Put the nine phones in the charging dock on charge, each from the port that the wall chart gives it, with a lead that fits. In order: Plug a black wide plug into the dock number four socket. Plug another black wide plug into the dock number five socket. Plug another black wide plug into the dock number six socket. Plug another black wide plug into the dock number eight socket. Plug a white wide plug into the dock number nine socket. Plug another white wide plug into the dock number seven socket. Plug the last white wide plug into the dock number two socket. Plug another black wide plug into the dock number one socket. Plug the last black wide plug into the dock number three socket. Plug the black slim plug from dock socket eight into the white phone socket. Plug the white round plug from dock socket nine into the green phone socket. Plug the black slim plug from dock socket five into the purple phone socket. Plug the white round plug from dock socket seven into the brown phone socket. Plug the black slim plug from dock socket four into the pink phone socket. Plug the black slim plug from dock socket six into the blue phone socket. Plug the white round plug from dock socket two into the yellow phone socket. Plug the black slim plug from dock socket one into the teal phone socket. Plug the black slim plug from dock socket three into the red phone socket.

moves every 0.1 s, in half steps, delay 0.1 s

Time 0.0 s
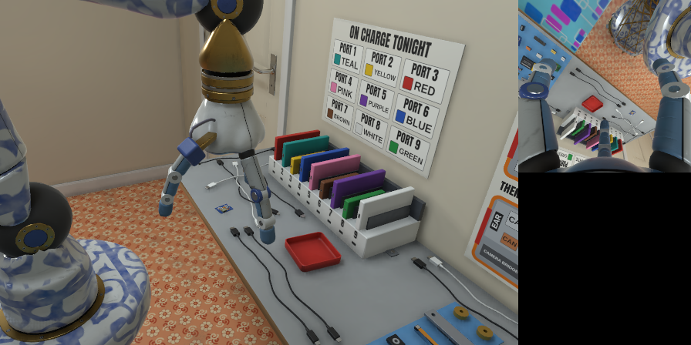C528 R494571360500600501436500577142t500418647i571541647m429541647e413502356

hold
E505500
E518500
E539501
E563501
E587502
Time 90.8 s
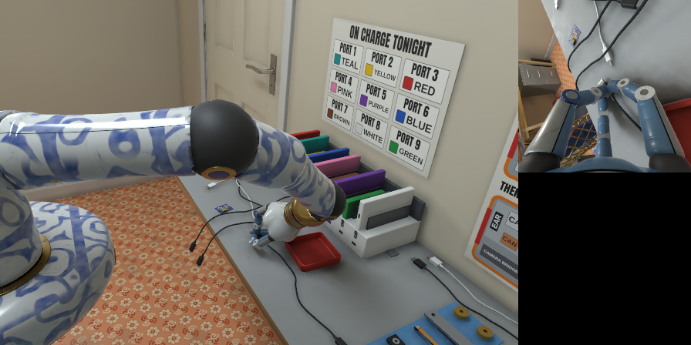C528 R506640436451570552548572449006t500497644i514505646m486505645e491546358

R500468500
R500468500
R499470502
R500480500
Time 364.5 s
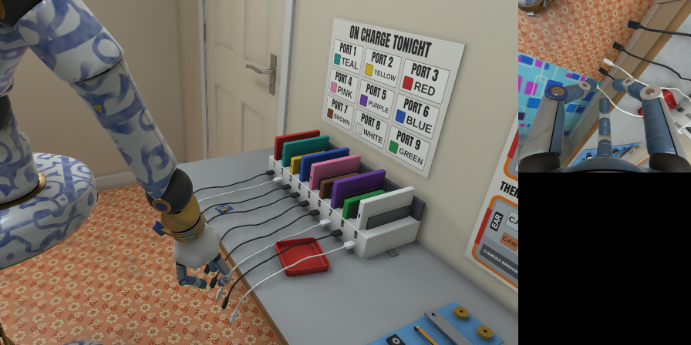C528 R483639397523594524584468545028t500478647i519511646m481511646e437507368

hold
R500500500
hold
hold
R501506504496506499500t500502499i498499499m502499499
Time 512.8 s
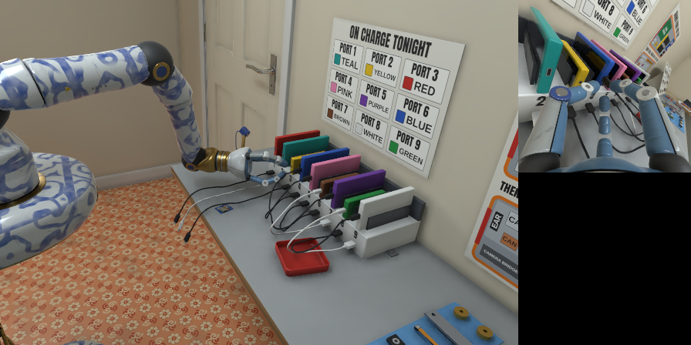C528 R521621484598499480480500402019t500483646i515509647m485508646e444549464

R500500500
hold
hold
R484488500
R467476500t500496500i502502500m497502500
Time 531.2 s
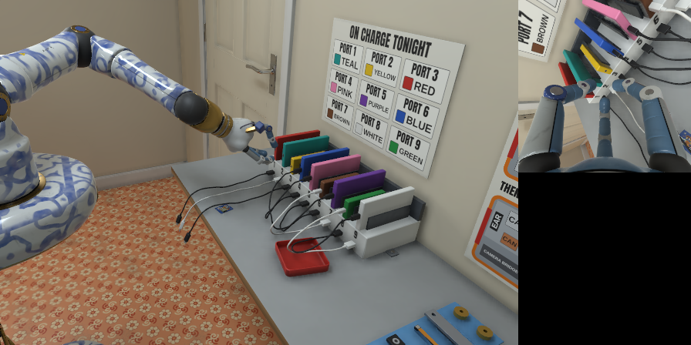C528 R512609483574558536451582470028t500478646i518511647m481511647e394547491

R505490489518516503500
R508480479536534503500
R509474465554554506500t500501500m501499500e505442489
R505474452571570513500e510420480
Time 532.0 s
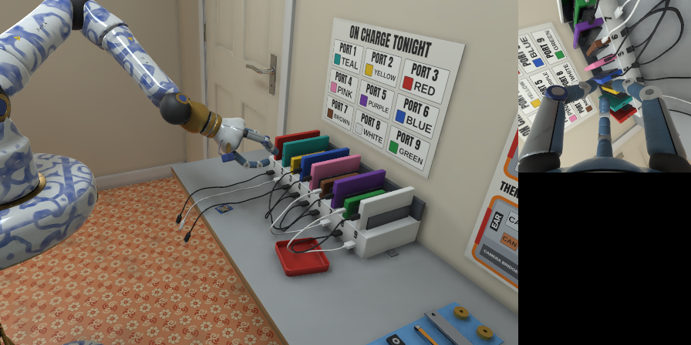C528 R510604466586550512459552575026t500479646i518511647m482510647e397524485

R391538459604610544500e502386424
R368542484601608549500e497392417
R353536509592602551500e494402412
R349526530581592554500e493414409
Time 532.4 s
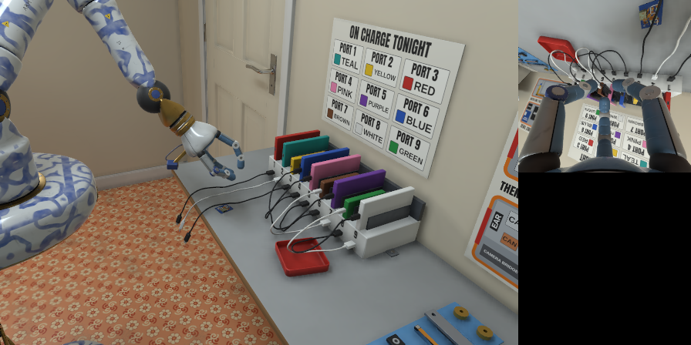C528 R485612458567574495529479593026t500479646i518511647m482510647e398501470

R356512543571580554500
R374500545556566548500
R400492542541548540500
R429490533530532529500
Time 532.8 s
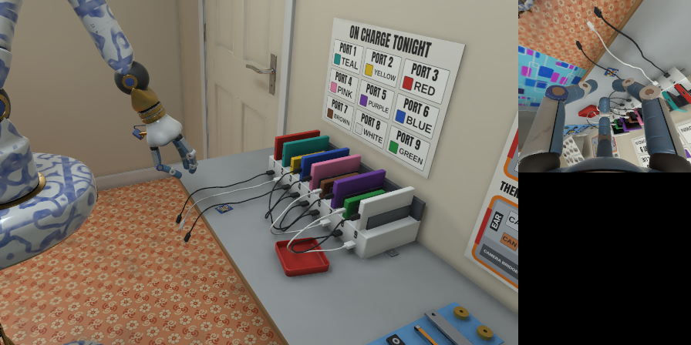C528 R455614466538592505580464548026t500479646i518511647m482510647e395486453

R462494517516518517500
hold
R498498501
R500498500
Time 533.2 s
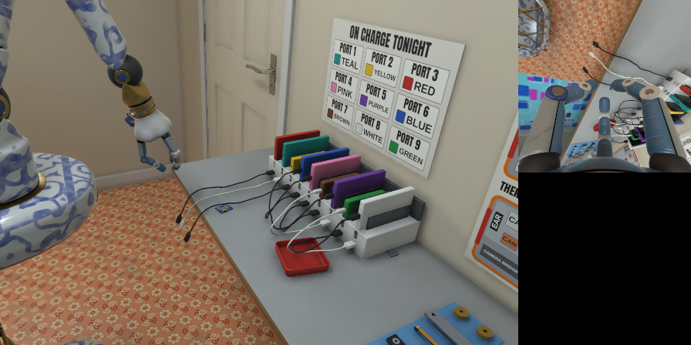C528 R448614470529595511589469534026t500479646i518511647m482510647e395482447

hold
R500506500
R499526498499500502500
R498546493
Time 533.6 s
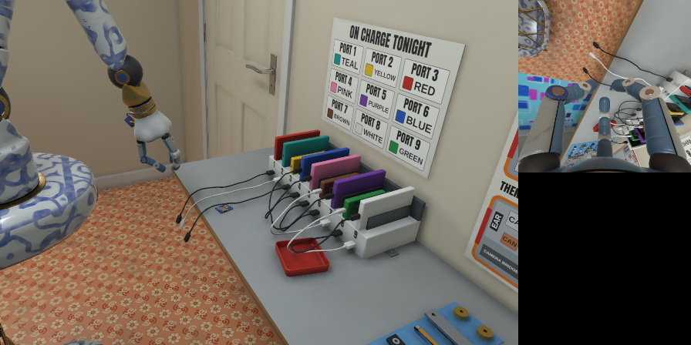C528 R448614470529595511589469534026t500479646i518511647m482510647e395482447

R496564493
R493574494
R490578497
R490574499
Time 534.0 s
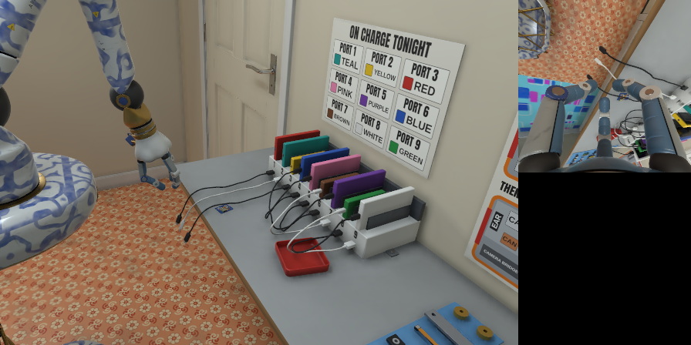C528 R447629468529595510589470534026t500479646i518511647m482510647e412488448

R492564498
R494548498
R496524499
hold
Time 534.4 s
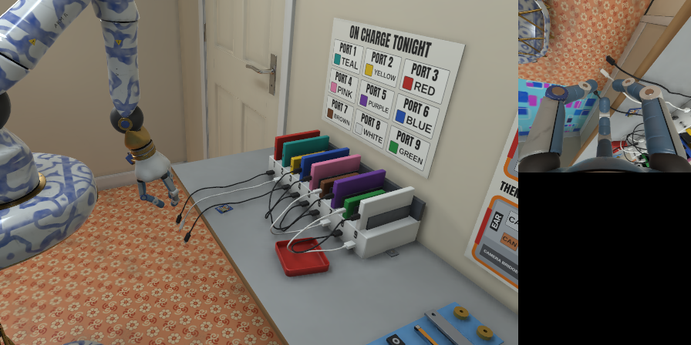C528 R445641468528595511589470534026t500479646i518511647m482510647e427500451

hold
hold
hold
R504510501498502499500i499499500m502499500
R510522503494506498500m501500500
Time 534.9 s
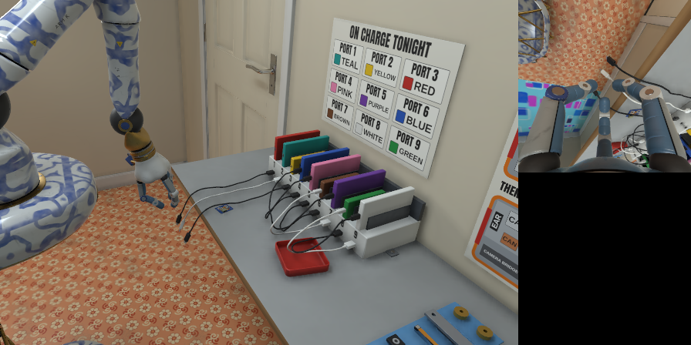C528 R445641468528595511589470535026t500479646i518511647m482510647e428500451

R513530506492510498500
R513532507490512497500m499500500
R513530507492512498500
R511526507494510498500
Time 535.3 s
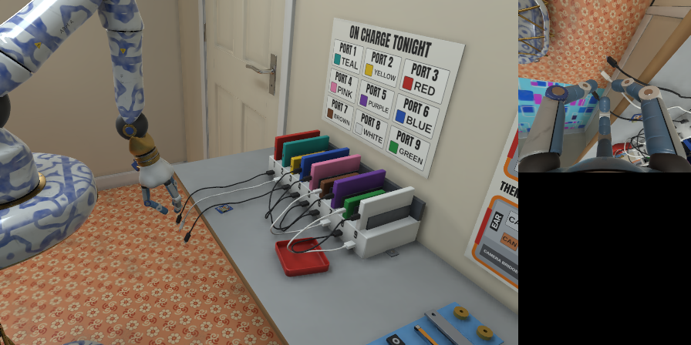C528 R447647469530595504591470530025t500479646i518510646m483510647e426506459

R508514502497506497500
hold
hold
hold
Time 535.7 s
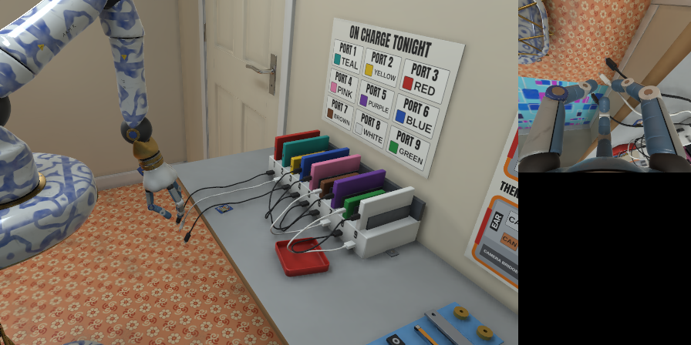C528 R449650470531595500592470527025t500479646i518510646m482510647e425510464

hold
R501508502499500498500
R502514501495502495500
R502520501496504493500
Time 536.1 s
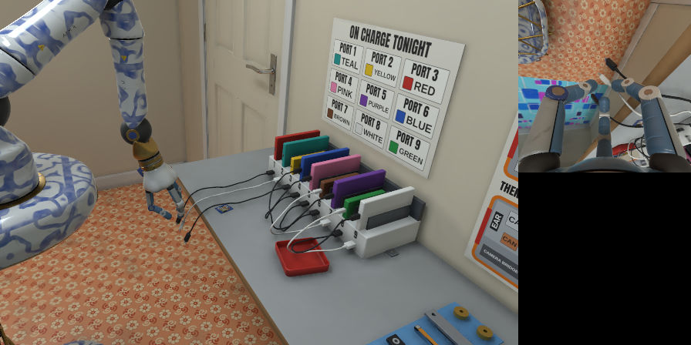C528 R449651470532595499591469527025t500479646i518510646m482510647e424510464

R504522501498504493500
R506522502497502495500
R506520500499500498500
R506520500
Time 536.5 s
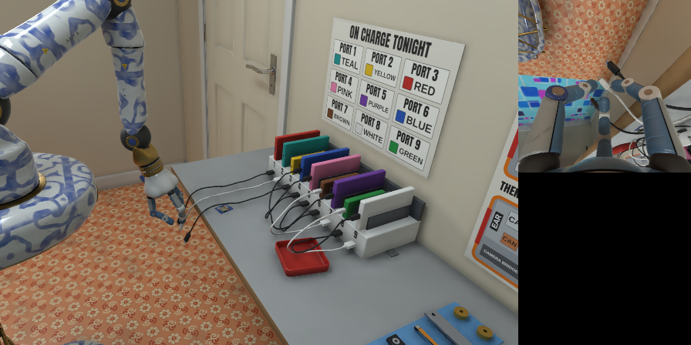C528 R450656470536593496590466526025t500479646i518510646m482510647e423516469

R508518500
R504512499
hold
hold
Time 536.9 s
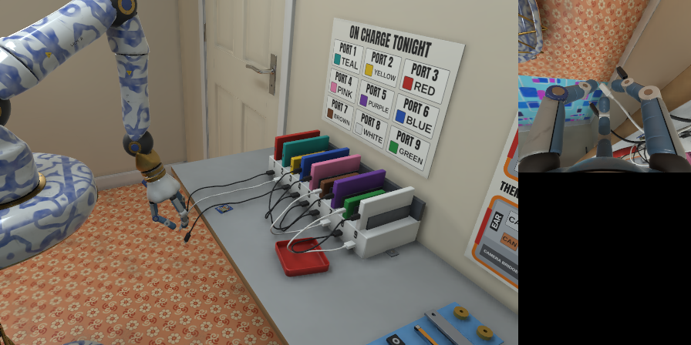C528 R451659470536593496590466526025t500479646i518510646m482510647e426519470

hold
Rt500504500i496498500m505498500
hold
Rt500504500i496498500m505497500
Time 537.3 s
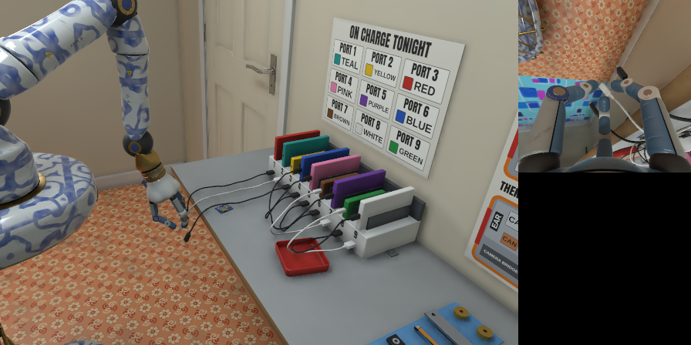C528 R451659470536593496590466526021t500481646i516509647m484509647e426519470

Rt500504500i496497500m505497500
Rt500504500i496497500m505497500
Rt500504500i495497500m505497499
Rt500504500i500501499m501500499
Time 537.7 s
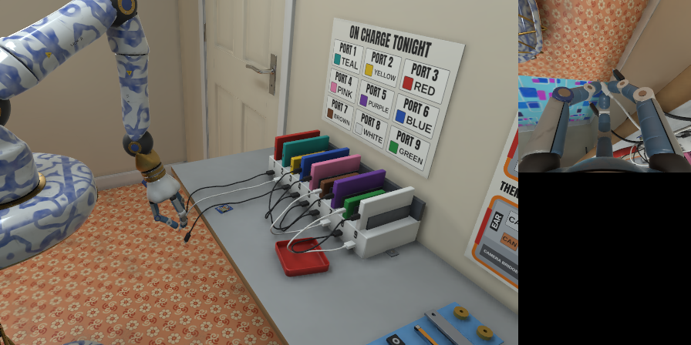C528 R451659470536593496590466526011t500486646i513506647m489506648e426519470

Rt500504500i500501499
Rt500504500
Rt500504500
Rt500505500
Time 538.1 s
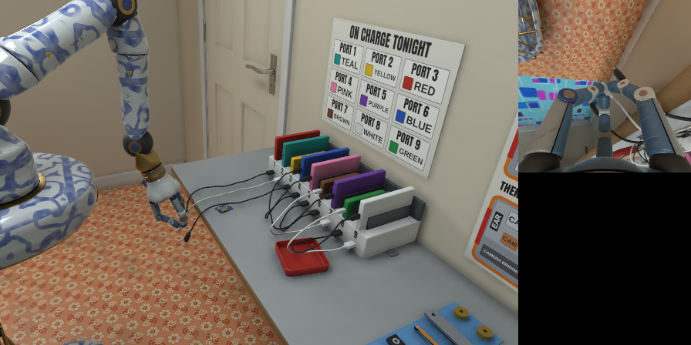C528 R451659470536593496590466526009t500491646i513507647m488507647e426519470

Rt500505500
Rt500505500
Rt500502498i496498498m505497498
Rt500505496i491495495m510494495
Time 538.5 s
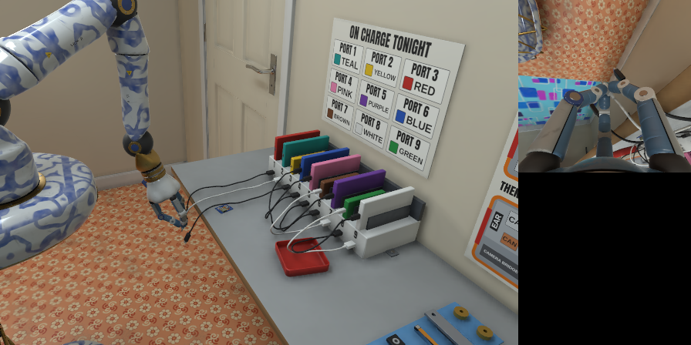C528 R451659470536593496590466526005t500496647i513507647m489507647e426519470

Rt500509494i486492493m514492492
hold
hold
Rm513494493
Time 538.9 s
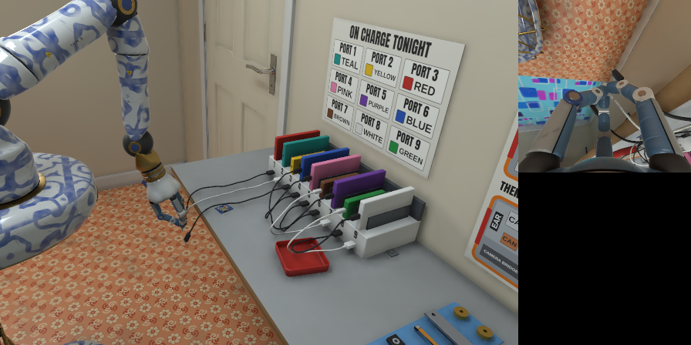C528 R451659470536593496590466526001t500498645i512505646m490504646e426519470

Rt500505497i489495494m511495494
Rt500497500i495498497m504499497
Rt500487502i502503500m496503500
Rt500485502i504504501m494505501
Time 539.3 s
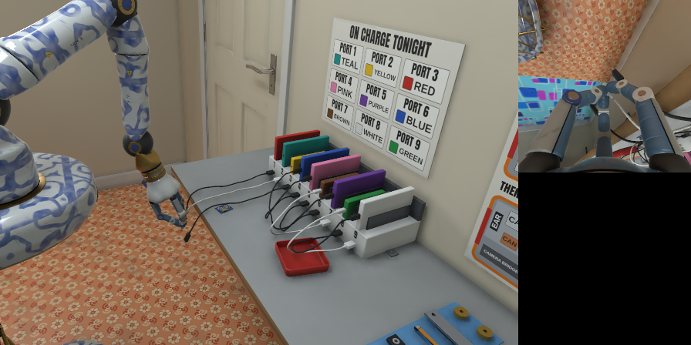C528 R451659470536593496590466526003t500496645i512505646m490504646e426519470

Rt500487501i505505501m494506501
Rt500494500m496504500
Ri501501500m499501500
hold
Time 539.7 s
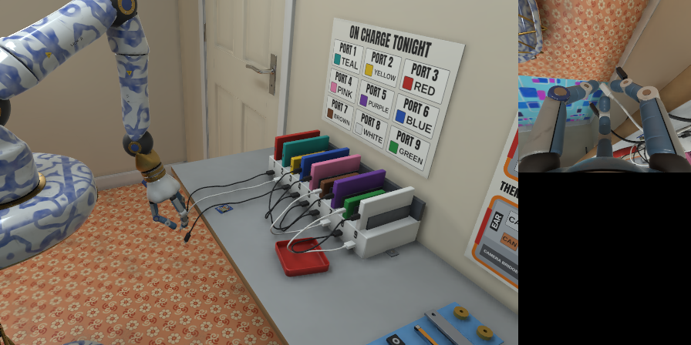C528 R451659470536593496590466526022t500481647i517510647m484510646e426519470

hold
R502500501t500501500
R504500501
R504500501
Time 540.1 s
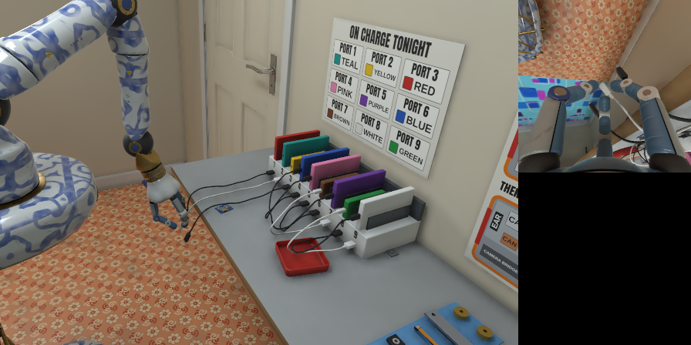C528 R452659470536593496590466526021t500481647i516509647m484510647e426519470

hold
hold
R500500500t500503500i497499500m502498500
Rt500505500i496497500m504497500
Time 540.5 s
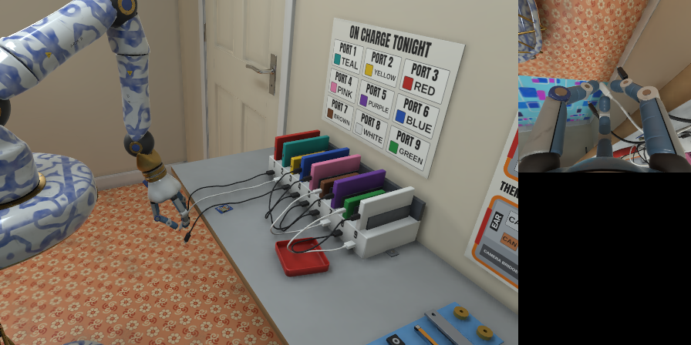C528 R452659470536593496590466526021t500482646i516509647m484509647e426519470

Rt500505500i496497500m504497500
Rt500505500i495497500m505497500
Rt500505500i495497500m505497500
Rt500505500i499500499m501500499
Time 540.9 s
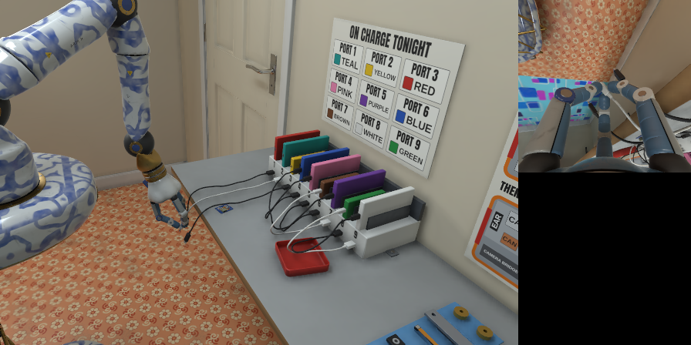C528 R452659470536593496590466526010t500488647i512506647m488507647e426519470

Rt500501500i497499499m503499499
Rt500504498i492496496m508496496
Rt500507496i487493494m513493494
Rt500510495i485492492m516491492
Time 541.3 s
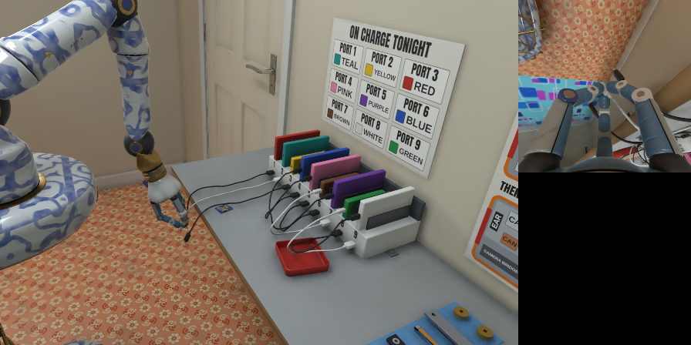C528 R452659470536593496590466526007t500491646i511505647m489506647e426519470

Rm515492492
hold
Ri485494492
hold
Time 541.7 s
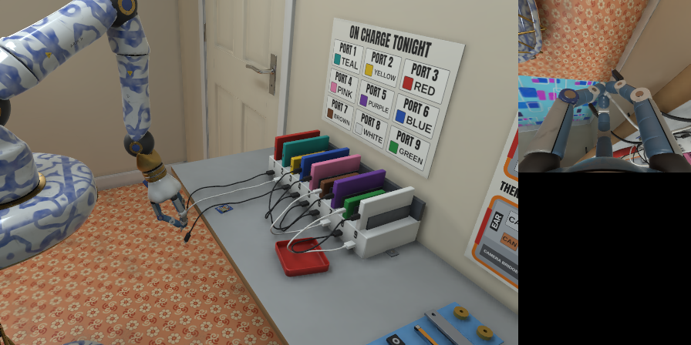C528 R452659470536593496590466526004t500492646i511504647m490505647e426519470

hold
R502490499499494504500
R502478499500488508500
R503466497498480514500
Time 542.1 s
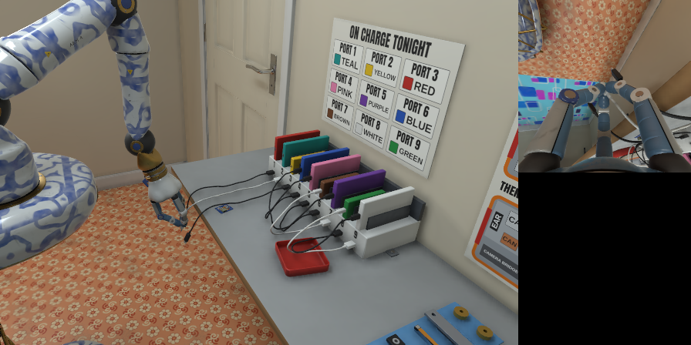C528 R452658470535594497590468529004t500492646i510504647m490505647e426519469

R503458495497476518500
R503450495499472520500
R505446495498470522500
R507444496496468522500
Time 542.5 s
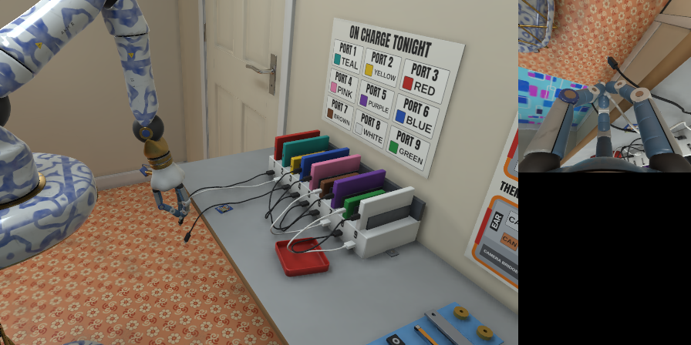C528 R452649469522597502587479545004t500492646i510504647m490505647e425509463

R507444498496468522500
R509446496497468520500
R512448495495466517500
R513452497492464514500
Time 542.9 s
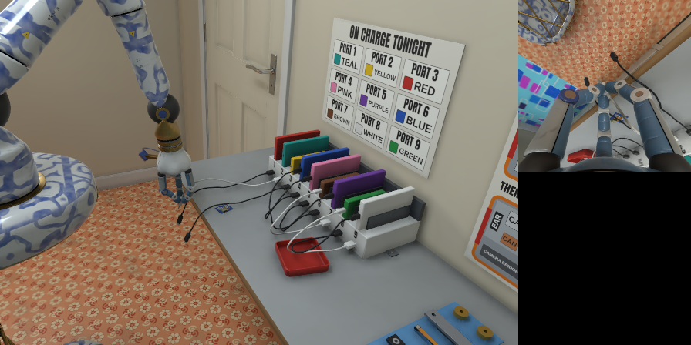C528 R454637469507600503576492565004t500492646i510504647m490505647e421500456

R513456499489462511500e475486502
R515458500490462508500e476490504
R517460498490464506500
R517462498490464506500
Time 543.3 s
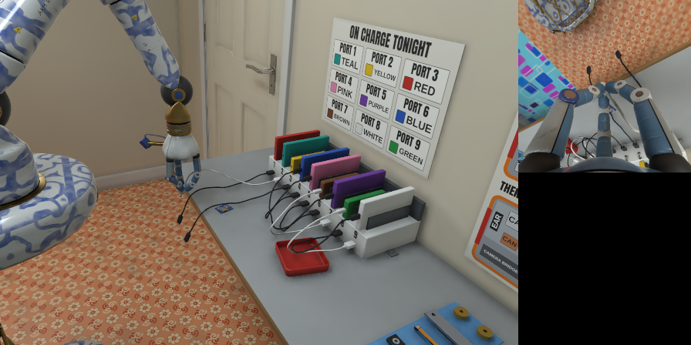C528 R456628468500600498555502584004t500492646i510504647m490505647e417496455

R516462500488462505500
R517460498488462505500
R517462498488464505500
R519464499489464503500
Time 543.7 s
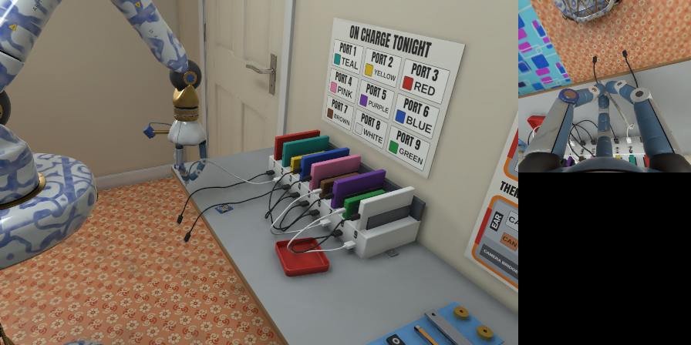C528 R460619468498599490530511595004t500492646i510504647m490505647e415494454

R518466501489462503500
R518470503489462501500
R518478503490462499500
R519484505488462497500
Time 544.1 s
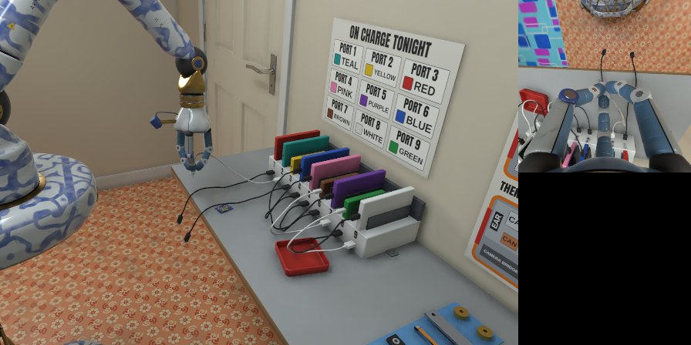C528 R464613468500598482502518598004t500492646i510504647m490505647e413493453

R521488506488464497500
R521492506487464494500
R522494504487464493500
R521492506489464493500
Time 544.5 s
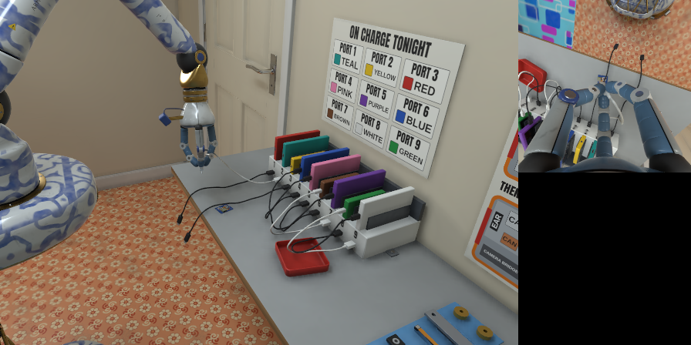C528 R468610469509596475477527593004t500492646i510504647m490505647e412493455

R521492506489464493500
R521494506489462493500
R519494505489464495500
R514496504493478496500
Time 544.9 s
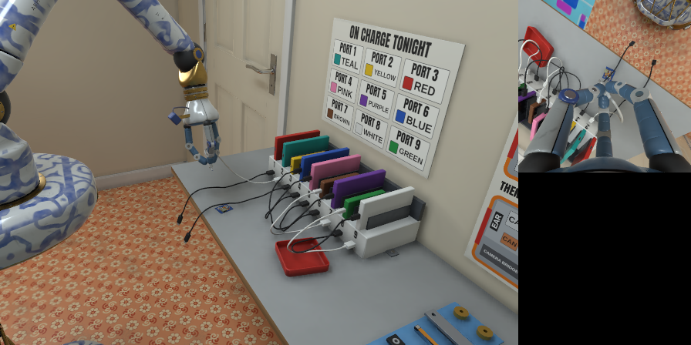C528 R473609470521594472454535582004t500492646i510504647m490505647e411494456

R506498502
hold
hold
hold
R508496500495486497500
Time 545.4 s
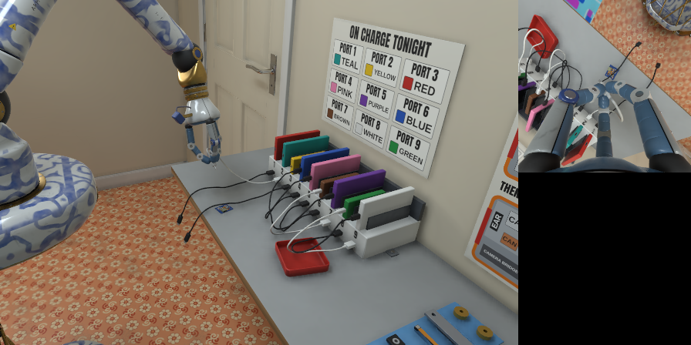C528 R475609470524593471449537578004t500492646i510504647m490505647e410494457

R518494503491470496500e489502511
R521494506489462495500e489502511
R523494506487462493500
R524494504490464491500
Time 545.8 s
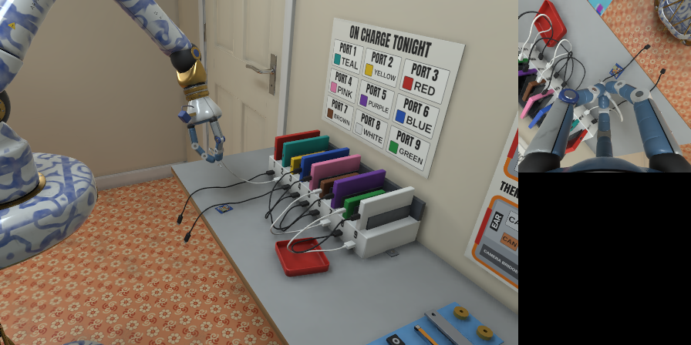C528 R478608471531591471438542566004t500492646i510504647m490505647e409494458

R523494506490464491500
R523496508492464490500
R525498509493462488500
R525498509495462486500
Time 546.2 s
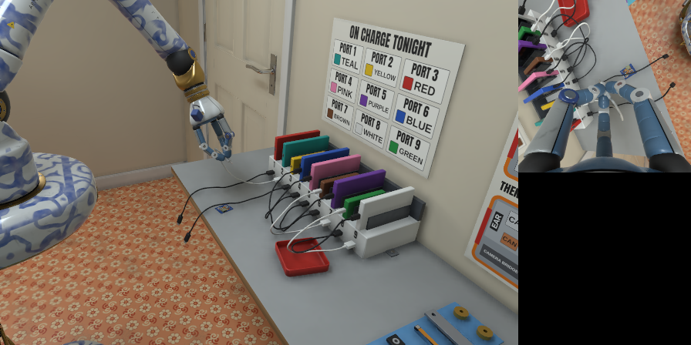C528 R483607472544586475426551544004t500492646i510504647m490505647e407494460

R525500509496464484500
R527502509496464482500
R528502510496464484500
R528504510498464485500
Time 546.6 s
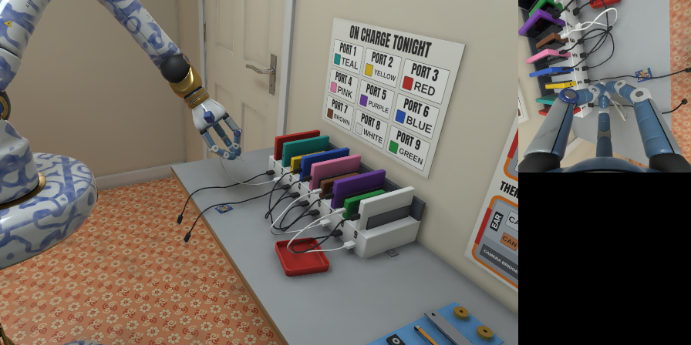C528 R489607475558580486423560521004t500492646i510504647m490505647e402496464

R528508510498464485500
R530512512498464485500e440594586
R534518513498464485500e453616585
R538524512500462484500e469630577
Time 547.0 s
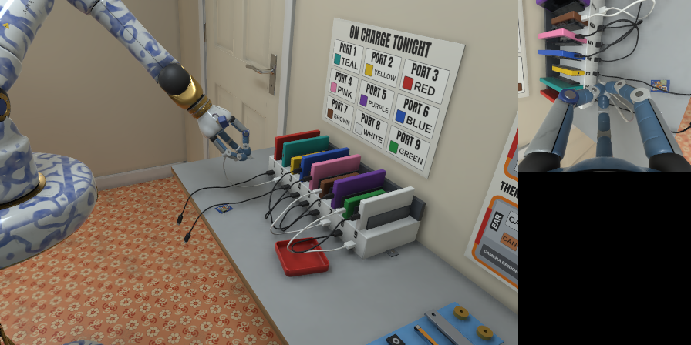C528 R496609477567574501426567500004t500492646i510504647m490505647e393508476

R540530513502462484500e492632562
R542538513502462484500
R542542513502464486500
R542538513503468488500
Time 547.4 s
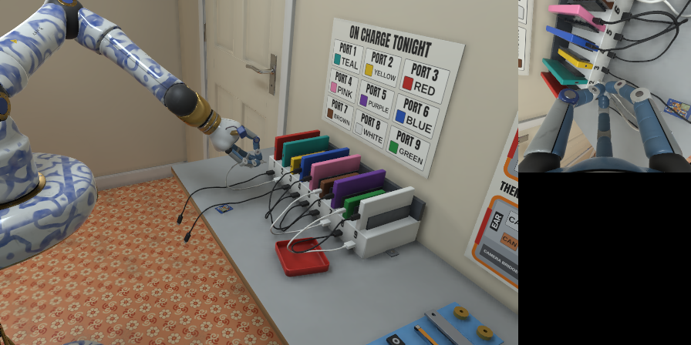C528 R504615480571567520436574481004t500492646i510504647m490505647e391533489

R540532513503474490500
R542524515504484493500
R541516517503492495500
R541510517
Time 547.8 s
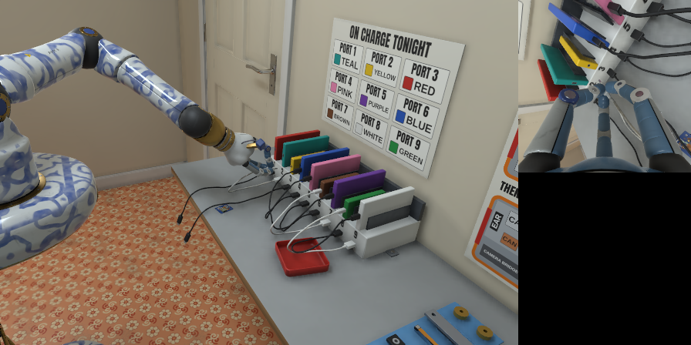C528 R513622484571562534445578471004t500492646i510504647m490505647e400548490

R539506517
R524502511
hold
hold
